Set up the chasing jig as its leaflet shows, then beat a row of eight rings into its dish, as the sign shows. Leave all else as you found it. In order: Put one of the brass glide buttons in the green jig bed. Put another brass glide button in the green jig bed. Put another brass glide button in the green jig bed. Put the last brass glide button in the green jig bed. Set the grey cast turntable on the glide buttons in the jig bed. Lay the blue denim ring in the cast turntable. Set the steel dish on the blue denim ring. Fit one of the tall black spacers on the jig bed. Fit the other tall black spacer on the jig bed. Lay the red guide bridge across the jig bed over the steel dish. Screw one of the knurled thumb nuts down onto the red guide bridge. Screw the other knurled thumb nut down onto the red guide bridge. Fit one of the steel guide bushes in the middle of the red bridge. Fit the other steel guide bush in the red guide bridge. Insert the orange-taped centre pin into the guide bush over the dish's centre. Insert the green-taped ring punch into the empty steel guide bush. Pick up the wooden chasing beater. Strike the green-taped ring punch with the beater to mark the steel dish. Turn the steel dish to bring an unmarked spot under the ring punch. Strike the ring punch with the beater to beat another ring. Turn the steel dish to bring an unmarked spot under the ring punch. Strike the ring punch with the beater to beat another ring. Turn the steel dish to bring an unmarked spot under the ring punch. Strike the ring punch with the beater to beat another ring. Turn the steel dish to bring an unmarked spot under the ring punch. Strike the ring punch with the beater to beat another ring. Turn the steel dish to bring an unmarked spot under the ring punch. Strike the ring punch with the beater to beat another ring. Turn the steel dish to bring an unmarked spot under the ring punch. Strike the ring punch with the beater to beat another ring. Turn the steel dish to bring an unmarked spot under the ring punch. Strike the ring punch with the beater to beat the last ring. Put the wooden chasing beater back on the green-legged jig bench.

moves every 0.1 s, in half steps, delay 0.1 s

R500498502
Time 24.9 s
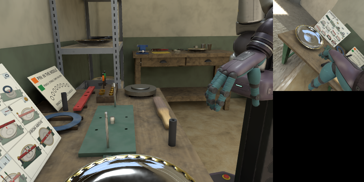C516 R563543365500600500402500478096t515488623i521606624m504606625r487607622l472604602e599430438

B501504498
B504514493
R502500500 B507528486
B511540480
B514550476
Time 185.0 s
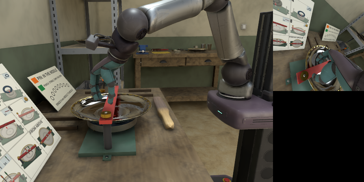C516 R474546394500600500427500569045t515517624i524577626m507576625r490541564l479539559e565469428

R472500663500482500500
R472504663500480500500
R472506663500480500500
R472508663500480500500
R472512663500482502500
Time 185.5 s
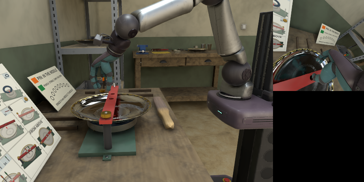C516 R467546428500600500419500559045t515517624i524577626m507576625r490541566l479539559e569463444

R472514663500482502500
R472518663500482502500
R472522663500482500500
R472524663500482500500
R472528663500480500500e472524595
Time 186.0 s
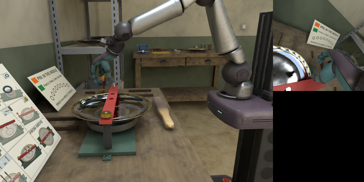C516 R461550463500600500412500547045t515517624i524577626m507576625r490541566l479539559e568462457

R471534661500480502500e469532605
R473540659500480502500e469542611
R475548651500484502500e469550609
R477558636500488502500
R482560602500490500500
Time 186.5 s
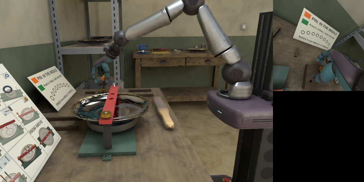C516 R454558497500600500406501534045t515517624i524577626m507576625r490541566l479539559e561470479

R489554563
R496534528
R501516510
hold
hold
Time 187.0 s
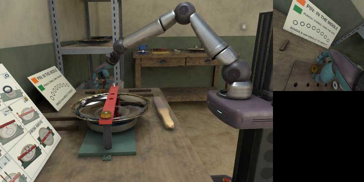C516 R451567512501600499404501529045t515517624i524577626m507576625r490541566l479539559e557477490

hold
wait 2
R502498498
R502498496
hold
hold
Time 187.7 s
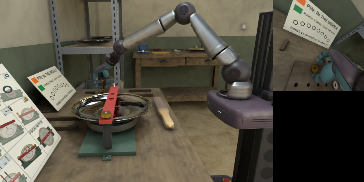C516 R451568511501600500404501529045t515517624i524577626m507576625r490541566l479539559e557477490

hold
R502514502t500505500i500494500m500495500
R504528504
R504534502t500505500i500494500m500495500
R504526502t500504500i500494500m500495500
Rt500504500i500494500m500495500
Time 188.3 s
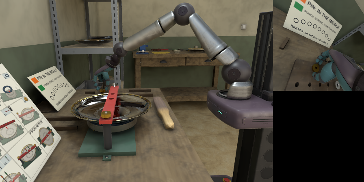C516 R452572512501600500404501529035t515521624i524571626m507571625r490541566l479539559e555479490

Rt500504500i500493500m500495500
Rt500505500i500493500m500495500
Rt500500499i500499499m500495500
Rt500502500i500497499m500499500
Rt501508499i499495499m499499499r500500499
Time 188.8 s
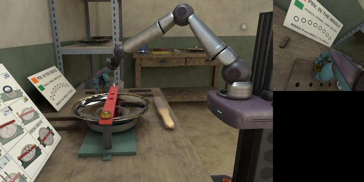C516 R452573512500600500404501529025t515524625i524564626m507564626r490541566l479539559e555479491

Rt501513497i499493498m499497498r500500497l500500497
R502496498t501511498i499494499l501500497
R502484498r500500497
R502468498500498502500i499494498r500500497l501501498
R505452492500490502500l500500498
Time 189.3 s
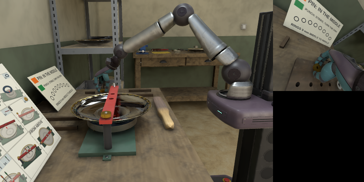C516 R452573511501600500404501529023t514526625i524563626m506564625r490541563l479539557e555479490

R512442481500480502500r500500497l500500498
R523434460500460500500t502510498l500500498
R533428439500440500500t502512497i499493498m500496498r499500497l500501498
R540426422500424500500t502513497i499492498l500501498
R545426414500414500500r500501498l500501498
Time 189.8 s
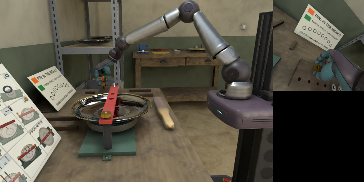C516 R455561506500600500400500509023t515525625i524563626m506564625r490540559l479540553e563475495

R548430408498412500500
R550434403498412500500r500501499l500501499
R552438401498412500500e518524545
R552444399498410500500
R550454403498412500500m500496499r500501499
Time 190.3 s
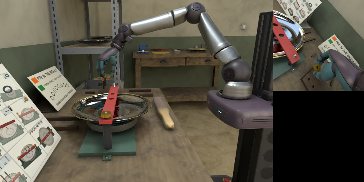C516 R464547486500600500414500448023t515526624i524563626m506564625r490541557l478542551e573477505

R547464412498418500500
R538482431498436498500
R528498451498456498500
R516504473500476498500
hold
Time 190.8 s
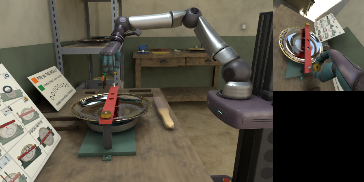C516 R473540469500600500453500412023t515526624i524563626m506564625r490542556l478542551e570482509

R504500496
hold
hold
hold
R500514498498500498500
R500528498
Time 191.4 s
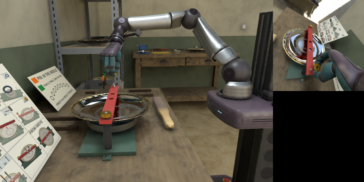C516 R474541467501600500457500410023t515526624i524563626m506564625r490542556l478542551e569482510

R500536498500500498500
R502534498500500498500
R502526500
R502520500
R502514500
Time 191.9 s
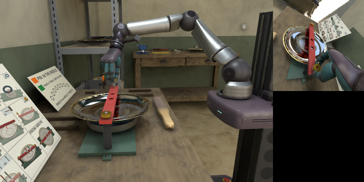C516 R474548467502600499457500410023t515526624i524563626m506564625r490542556l478542551e567485511

R502514498
R502512498
R502510500
hold
hold
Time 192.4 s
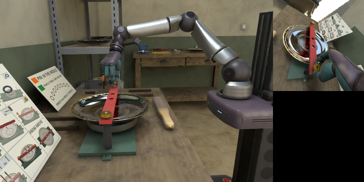C516 R474551467502600499457500410023t515526624i524563626m506564625r490542556l478542551e567486511

hold
R502504500t502509498i498493498m500497499
R502510498t501503500i499498500m500499500
Rt500499500i500501500m500501500
Rt500497500i500503500m500503500
R502500500t500495500i500505500m500505500
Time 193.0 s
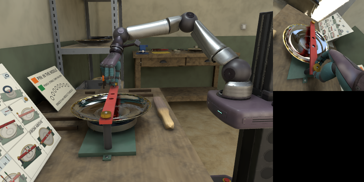C516 R474553467502600499457500410026t515524625i524564626m506565625r490542556l478542551e566486512

R502500498t500490499i500514499m500512500r500500503l501498502
R495498486500500502500t500494499i500511499m500509500r500499504l501497503
R490498475500500504500t500497500i500506500r500498507l500498505
R497498468t501501500i500501500
R509498469r500500504l500500502
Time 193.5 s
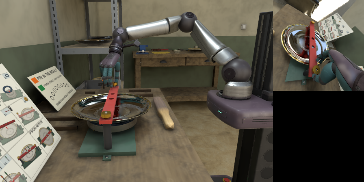C516 R473553465501600499457500410047t514514624i524577626m506576625r490540562l478539555e565486511

R513498467500500502500r500500502l501500502
R509498463t502509500r500500502
R495498462t502512500l500500502
R483498465t500515500r500500501l500500502
R472500478t497516499
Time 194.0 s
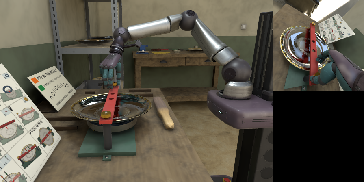C516 R474553458500600500457500410052t520509625i524577625m506576625r490540565l479539558e565484509

R465500493t494513498
R467500509t492508498
R476500520t494502499
R488498527t499495501
R499498532t501492501
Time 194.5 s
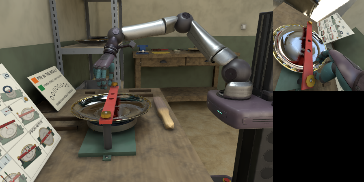C516 R467553458500600499457500410036t513526623i524577625m506576625r490540566l479539559e560487507

R509498531t502492501
R520500528t502490501
R532500519t503489502
R539500507t505489502
R539500491t508492501
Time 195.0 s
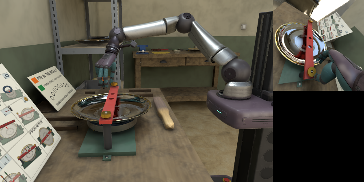C516 R469553464500600500457500410044t509517624i524577625m506576625r490540566l479539559e562487509

R532500477t509497500
R519498468t508501500
R509498465t505505500e496496494
R495498466t502507500e485502491
R484500471t499509500e477508488
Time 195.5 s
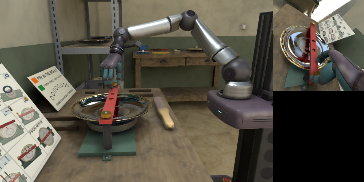C516 R474553459500600500457500410052t521509625i524577625m506576625r490540566l479539559e566484510

R472500482t497509500e471512488
R467500493t495510499e469516491
R469500509t493507499
R474500522t491503499
R485500531t491499500
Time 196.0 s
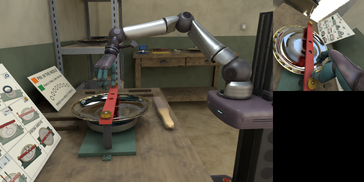C516 R468553456500600499457500410038t521523624i524577625m506576625r490540566l479539559e561487507

R495500537t492496501
R509500535t495494501
R521500530t497491501
R532500519t500490501
R537500507t503491501
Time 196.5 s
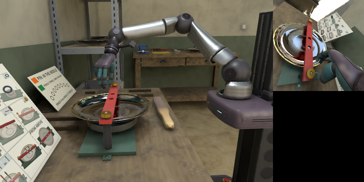C516 R468553463500600500457500410040t509522624i524577625m506576625r490540566l479539559e561488509

R536500493t506493501
R532498479t509497501
R522498470t510500501
R511498463t509505500
R495500464t507509500
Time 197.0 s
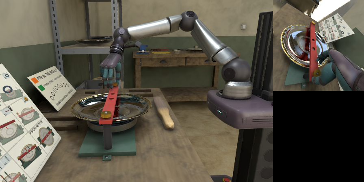C516 R474553461500600500457500410055t514507625i524577625m506576625r490540566l479539559e566485510

R483500467t504512499
R472498480t500513499
R467498493t496510499
R469498509t494507500
R474500520t492503500
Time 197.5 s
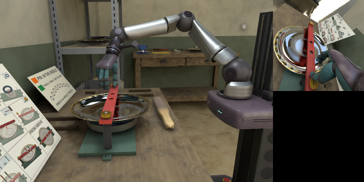C516 R469553456500600499457500410040t522521624i524577625m506576625r490540566l479539559e562486507

R486500529t493499500
R497500534t493496501
R511500533t495494501
R521500530t497491501
R532500519t501490501
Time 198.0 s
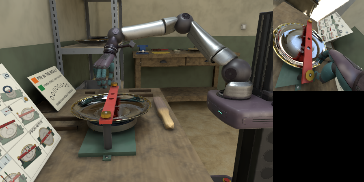C516 R467553462500600500457500410036t511525623i524577625m506576625r490540566l479539559e560488508

R535500509t503489501
R528500500t505492501
R518500496t508496501
Rt508500501
Rt506503500
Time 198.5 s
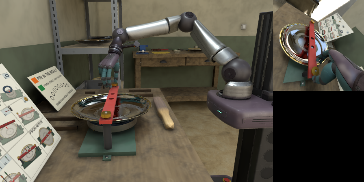C516 R472553464500600500457500410050t513511625i524577625m506576625r490540566l479539559e565486510

Rt505505500
Rt504506500
R507498491t504507500
R515498483t503508499
R516498473t503509499
R511498465t502511499
R499498464t501512499
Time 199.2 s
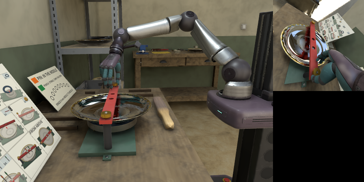C516 R474553462500600500457500409051t517511625i524577625m506576625r490540566l479539559e566485510

R487498465t498513499
R476498476t496511499
R469498489t494507499
R468498503t494502500
R473498514t496497500
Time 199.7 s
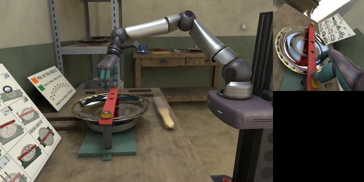C516 R471553456500600500457500410037t518524623i524577625m506576625r490540566l479539559e562485507

R482500524t498495501
R493500531t500494501e495516512
R505500534t500493501
R517500533t500490501
R528500526t502488501
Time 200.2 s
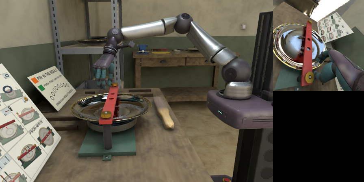C516 R466553460500600499457500409036t513526623i524577625m506576625r490540566l479539559e560488508

R537500511t503488501
R538500497t506491501
R535498481t508495501
R526498472t508500500
R513498465t505504500
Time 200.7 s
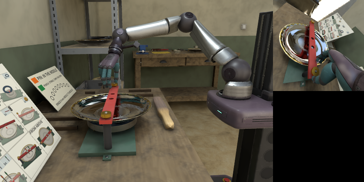C516 R472553463500600500457500410052t514509625i524577625m506576625r490540566l479539559e565486511

R499500466t502507500
R485500469t500509500
R476498478t498511500
R469498489t495511499
R468500505t493509499
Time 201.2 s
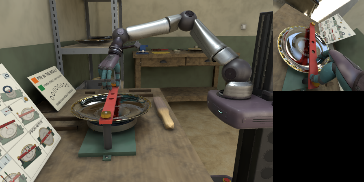C516 R472554457500600499457500410049t523513625i524577625m506576625r490540566l479539559e563485508

R469500519t492505499
R480500530t491501500
R491500535t492497500
R507500536t495495501
R519500531t498493501
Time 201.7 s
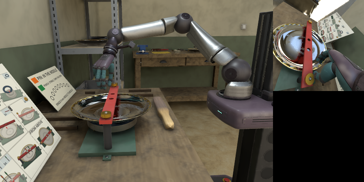C516 R467553459500600500457500410037t513525623i524577625m506576625r490540566l479539559e560488508

R528500522t501491501
R535500509t503491501
R536500495t506492501
R533498481t508496501
R524498470t509500501
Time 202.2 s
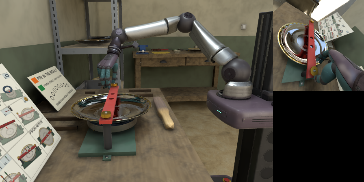C516 R471554464500600500457500410047t508514624i524577625m506576625r490540566l479539559e564486510

R513498463t509504501
R499498462t507508500
R485498463t504511500
R474498474500500500500t500513499
R467498487t497513499
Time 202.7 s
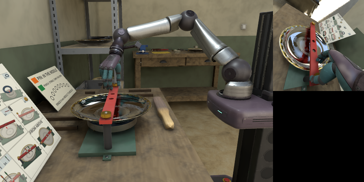C516 R473554458500600500457500410053t522509625i524577625m506576625r490540566l479539559e564484509

R468498503t495510499
R471500518t493506499
R478492522t492501500
R483476517t492497500
R508468525t493495501
